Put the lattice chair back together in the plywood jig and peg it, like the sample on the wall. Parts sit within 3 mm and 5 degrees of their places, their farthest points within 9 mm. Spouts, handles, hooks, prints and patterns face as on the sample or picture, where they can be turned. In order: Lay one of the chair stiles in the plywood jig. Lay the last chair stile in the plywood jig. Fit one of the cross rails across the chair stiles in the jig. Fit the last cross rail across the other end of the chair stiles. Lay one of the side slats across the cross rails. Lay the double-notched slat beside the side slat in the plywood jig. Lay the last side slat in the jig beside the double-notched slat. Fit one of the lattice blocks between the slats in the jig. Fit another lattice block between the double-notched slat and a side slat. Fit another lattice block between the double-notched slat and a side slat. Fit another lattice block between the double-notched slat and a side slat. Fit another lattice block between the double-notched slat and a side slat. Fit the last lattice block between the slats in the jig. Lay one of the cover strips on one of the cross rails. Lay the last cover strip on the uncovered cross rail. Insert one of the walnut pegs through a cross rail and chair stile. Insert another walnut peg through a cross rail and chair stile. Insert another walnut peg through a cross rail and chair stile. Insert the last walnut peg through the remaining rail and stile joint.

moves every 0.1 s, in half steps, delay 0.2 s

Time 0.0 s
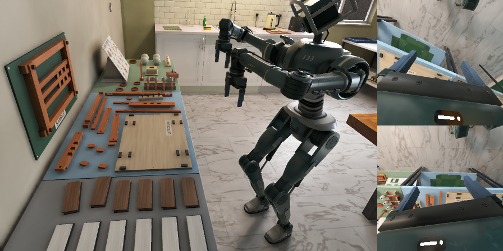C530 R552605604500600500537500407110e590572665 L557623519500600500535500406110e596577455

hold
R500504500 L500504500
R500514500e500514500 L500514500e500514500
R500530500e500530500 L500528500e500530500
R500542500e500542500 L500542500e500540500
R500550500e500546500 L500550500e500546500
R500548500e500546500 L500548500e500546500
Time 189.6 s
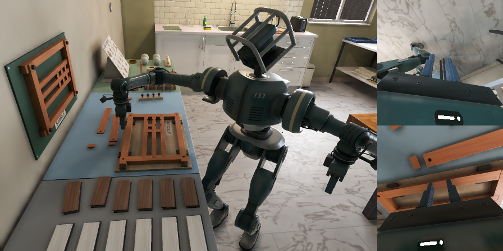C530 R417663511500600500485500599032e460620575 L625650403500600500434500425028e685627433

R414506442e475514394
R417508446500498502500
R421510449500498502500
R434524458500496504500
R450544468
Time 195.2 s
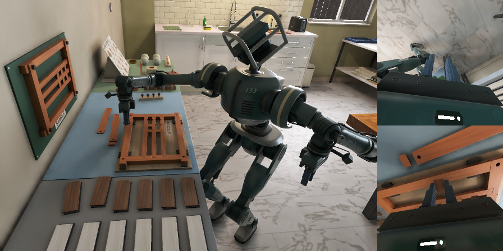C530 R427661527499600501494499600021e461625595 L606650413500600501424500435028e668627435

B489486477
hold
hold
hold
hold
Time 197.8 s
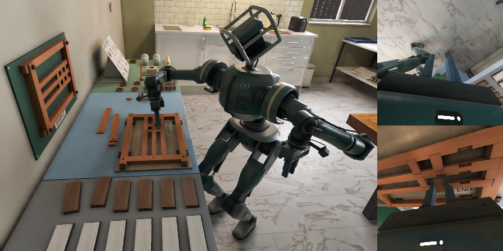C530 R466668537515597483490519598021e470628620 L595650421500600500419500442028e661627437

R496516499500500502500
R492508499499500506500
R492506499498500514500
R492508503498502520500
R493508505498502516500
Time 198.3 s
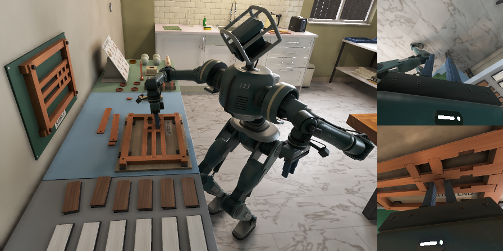C530 R465671537510598482489519598021e471628620 L595650421499600500419500442028e661627437

R493506509499502510500
R491508509
R493510505504502503500
R492514503519502504500
R492518501529500504500
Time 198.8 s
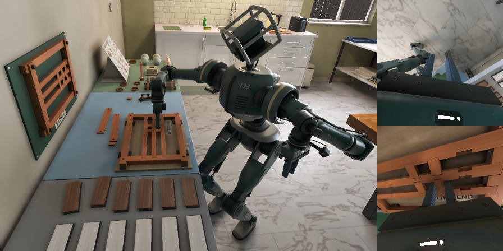C530 R465672538502598481488519597021e472627622 L595650421499600500419500441028e661627437

R492520499527500503500
R494522497516502502500
R500514498508502501500
R504508500
R506506499
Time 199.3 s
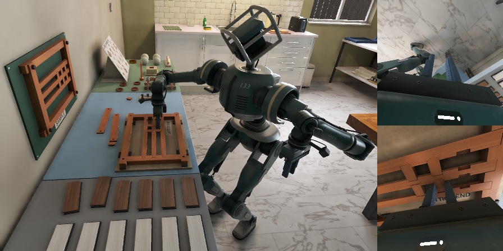C530 R465673538499600500488500599021e467632611 L595650421499600500419500442028e661627437

hold
hold
R504506500
R504506500500498498510
R504506500500498500508
R500502500500500500500
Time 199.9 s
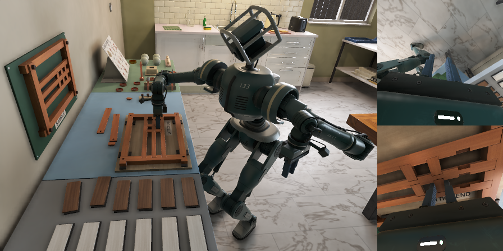C530 R466673538499600500488500599026e467632611 L595650421500600500419500441028e661627437

hold
hold
hold
R500484500
R498468498
R487456490
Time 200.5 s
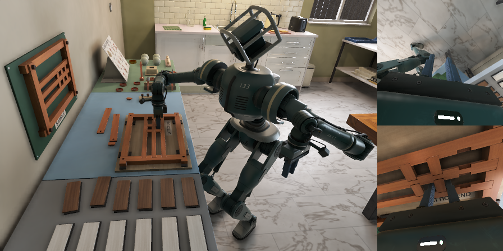C530 R466672538499600500488500599029e467632611 L595650421500600500419500442028e661627437

R471454477e482478472
R447470460e479478458
R429490446e479490444
R420500441500498500500e478484438
R416502440e482488436
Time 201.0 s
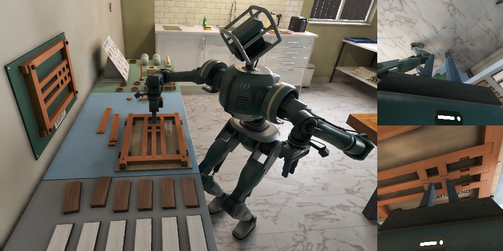C530 R455663529499600500488500599029e462628602 L595650421500600500419500441028e661627437

R414502440e485490429
R416504440e488492423
R416504440
R416504438
R418508440
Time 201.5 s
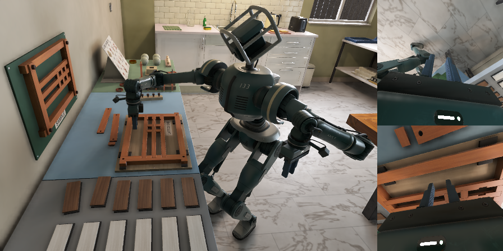C530 R434663515500600500488500599029e458624581 L595650421500600500419500442028e661627437

R424514443498498502500
R438532455
R456546469
R474544483500500502500
R489532493
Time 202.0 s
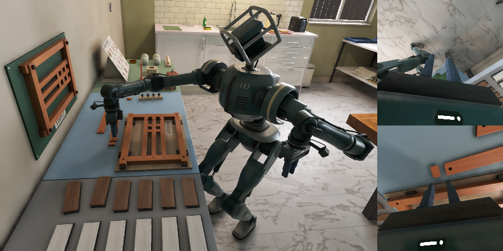C530 R413669499499600500487500599029e461621558 L595650421500600500419500442028e661627437

hold
R500506500
hold
hold
hold
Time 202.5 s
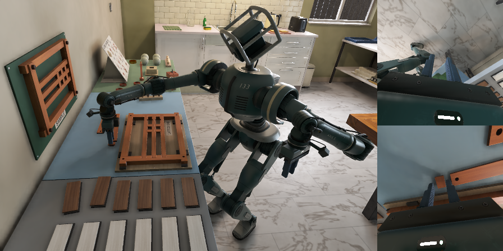C530 R412673499498600500487500599029e462622555 L595650421500600500419500442028e661627437

R500502502
R500504502
R500512500500498498500
R502520500
R502520500500500500500
R500514500
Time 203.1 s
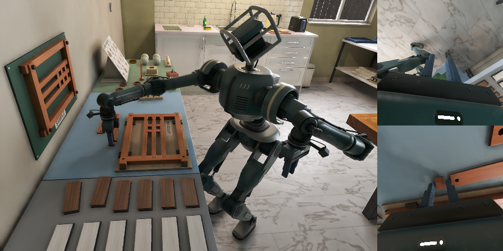C530 R412675499499600500486500599029e462624555 L595650421500600500419500442028e661627437

R500508500
R500504500
hold
R500500500500500500483
hold
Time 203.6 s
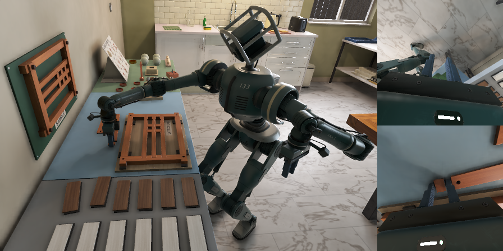C530 R412677499499600500486500599029e462625555 L595650421500600500419500442028e661627437

hold
hold
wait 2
R500486500
R500468502
R507442509
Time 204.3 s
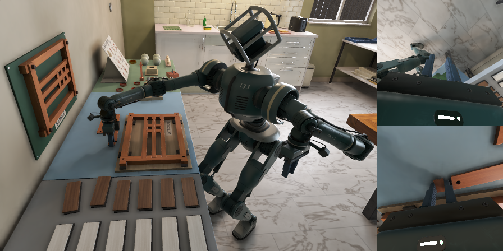C530 R412677499499600500486500599021e462624556 L595650421500600500419500442028e661627437

R519426520498500498500
R537442540496500497500
R556470558495502493500
R567488568495502493500
R571496572493500493500
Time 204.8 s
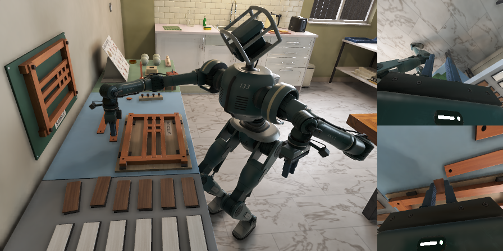C530 R418663505500600497486502599021e458622572 L595650421500600500419500442028e661627437

R574500573493500491500
R571500572493502491500
R571500572495500491500
R573500572495500491500
R573500570493500493500
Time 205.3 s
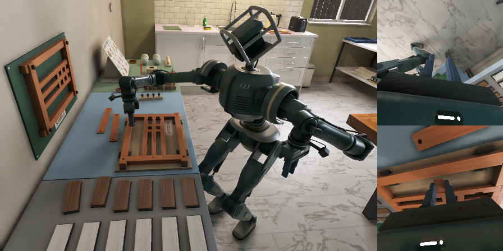C530 R440662527507599491488510599021e461626601 L595650421500600500419500442028e661627437

R571500570493500493500
R569500570493502491500
R567502566493502493500
R555514552495500495500
R537526536497500494500
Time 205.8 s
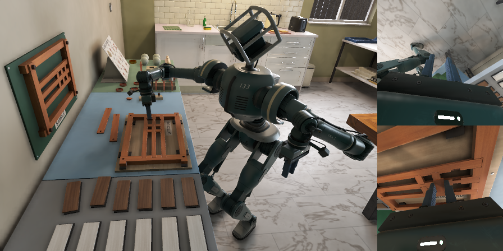C530 R458662544513598484489517598021e473620626 L595650421500600500419500442028e661627437

R516528518
R505520505
R500510502
R500504500
hold
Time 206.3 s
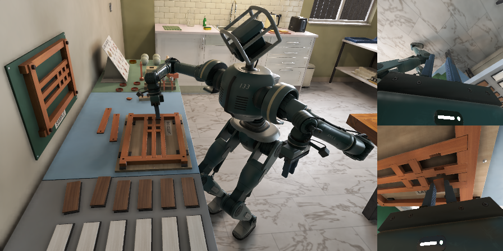C530 R465668551516597483490519598021e478617632 L595650421500600500419500441028e661627437

hold
hold
R498510500
R498520500
R494516501500500502500
R492508499499500506500
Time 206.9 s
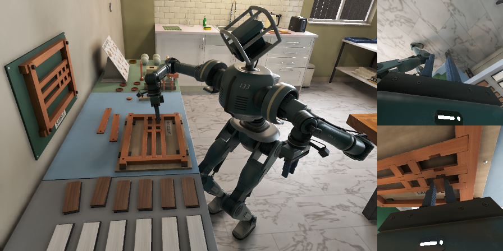C530 R465669551516597483490519598021e478618632 L595650421500600500419500442028e661627437

R492508501498500514500
R492508503498502520500
R493506505498502518500
R493506507499502512500
R491508507
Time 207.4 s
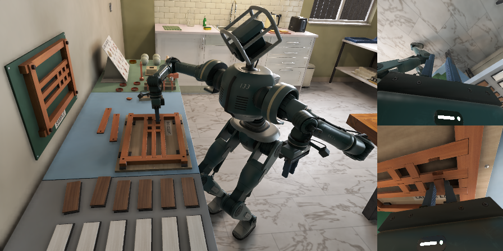C530 R464672551505598481488519597021e480616634 L595650421499600500419500442028e661627437

R493510505504502503500
R492514503517502504500
R492516501527500505500
R492520499525500505500
R494520499517502504500
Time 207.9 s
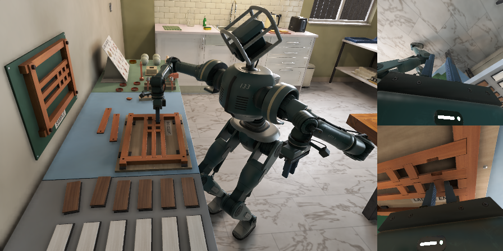C530 R464673551502599489488511599021e476620630 L595650421499600500419500441028e661627437

R500514498508502501500
R504506500
R506504499
hold
hold
